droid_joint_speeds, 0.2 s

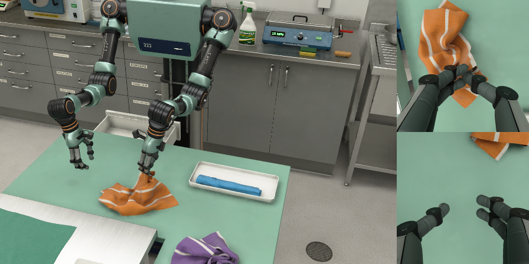R joints 36 -3 70 13 -108 6, 586 -154 920, -5 26 -96, 100 0 -5, 40, tips 0 -29 146, 12 28 146, -12 28 147. L joints 34 -12 78 2 -103 -4, 613 99 956, 16 -22 -96, -97 17 -20, 0, tips 0 9 144, 12 0 146, -12 -2 145. Torso joints 780. Base. Camera 1689 589 1884, -81 -23 -55, -28 96 1

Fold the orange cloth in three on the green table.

[0.00, 0.00, 0.00, 0.00, 0.00, 0.00, 0.68, 0.000, 0.000, 0.000, 0.000, 0.000, 0.000, 0.000, 0.000, 0.000, 0.03, 0.02, 0.01, 0.08, -0.05, -0.35, 1.00, 0.000, 0.000, 0.000, 0.000, 0.000, 0.000, 0.000, 0.000, 0.000, 0.000, 0.000, 0.000, 0.00]
